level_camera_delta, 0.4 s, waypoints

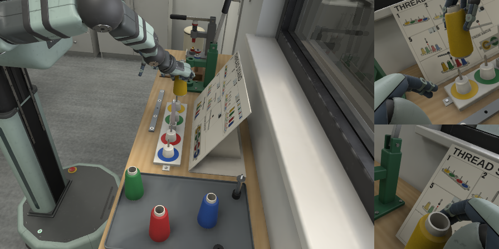R 8 490 895, -3 86 51, 99 -6 15, 39, tips 12 13 104, 20 64 105, 5 65 105, -9 36 47. L -116 550 1019, 3 86 -50, -100 7 7, 81, tips 13 11 103, 20 -89 104, 5 -89 105, -8 -34 56. Base. Camera 1430, 4 62 78, 100 -7 0

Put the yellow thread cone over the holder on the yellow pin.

R488513529501495500485t501518497i499491498m500491498r500500500 L500500500t500500500i500500500m500500500r500500500 B500500500
